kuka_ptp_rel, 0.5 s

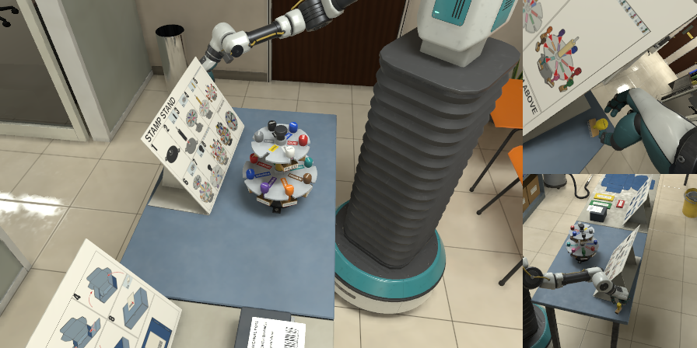R joints 8 51 68 44 -47 11, 432 -639 89, 0 0 -100, 91 -42 0, 35, tips 15 22 124, 24 72 125, 6 72 125, -10 40 66, -21 39 59. Torso joints 445. Base. Camera 1106 388 888, -48 -52 -71, -72 69 -1

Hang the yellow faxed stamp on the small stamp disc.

PTP_REL {A1 2.11, A2 -2.77, A3 -4.61, A4 -0.79, A5 2.14, A6 -3.40}
GRIP(18.3)
SET_thumb({thumb_x 1.2, thumb_y 12.6, thumb_z -1.8})
SET_index({index_x -1.0, index_y -7.0, index_z -1.0})
SET_middle({middle_x 0.0, middle_y -6.0, middle_z -1.0})
SET_ring({ring_x 0.1, ring_y 0.0, ring_z -1.6})
SET_little({little_x 0.1, little_y 0.0, little_z -1.4})
